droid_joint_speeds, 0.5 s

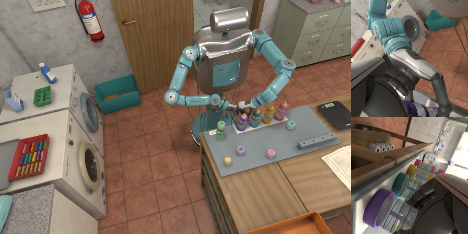R joints 47 41 -70 120 16 -33 -34, 486 -34 936, 87 15 -47, -17 98 -2, 43, tips 15 17 124, 18 75 125, 3 75 125. L joints 87 11 -80 69 112 -78 -67, 469 -27 991, -1 0 -100, 51 86 0, 51, tips 15 -11 124, 21 -76 126, 4 -77 126. Torso joints 321. Base. Camera 1248 -567 2063, -64 9 -76, 25 96 -9

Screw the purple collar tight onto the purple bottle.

[0.00, 0.00, 0.00, 0.00, 0.00, 0.00, 0.00, 0.71, -0.004, -0.022, 0.014, -0.001, 0.016, 0.007, -0.001, 0.009, 0.004, 0.00, -0.01, 0.00, -0.02, 0.00, -0.01, -0.01, 0.35, 0.001, -0.004, 0.001, 0.001, -0.004, -0.001, 0.000, -0.004, -0.001, 0.000, 0.000, 0.000, 0.000]
